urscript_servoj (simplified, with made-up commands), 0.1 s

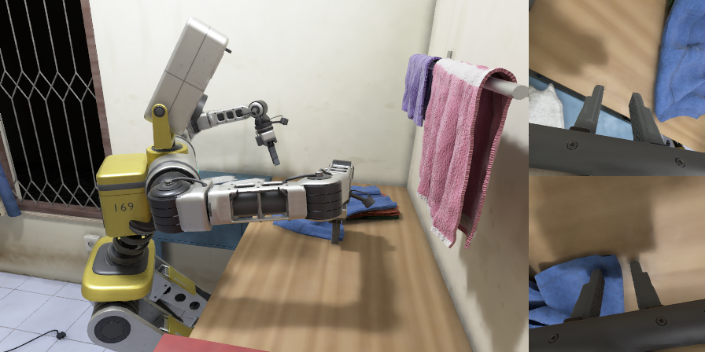R joints 96 19 -102 81 -82 78 85, 500 -55 17, 2 5 -100, -43 -90 -5, 33. L joints 90 81 -74 111 -81 84 25, 425 344 126, 28 -22 -93, -13 -97 19, 33. Torso joints 247. Base. Camera 69 -918 563, 22 91 -36, 97 -24 1
right: servoj([1.6759, 0.3362, -1.7802, 1.4051, -1.4351, 1.3638, 1.4876])
right: rq_move(178)
left: servoj([1.5716, 1.4155, -1.3002, 1.9293, -1.4224, 1.4592, 0.4309])
left: rq_move(179)
set_torso([0.247])
set_base([0.000, 0.000, 0.0000])

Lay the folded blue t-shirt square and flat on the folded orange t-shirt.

right: servoj([1.6814, 0.3372, -1.7969, 1.4095, -1.4303, 1.3457, 1.4931])
left: servoj([1.5696, 1.4161, -1.3015, 1.9300, -1.4234, 1.4565, 0.4304])
set_torso([0.248])
set_base([0.000, 0.000, -0.0002])
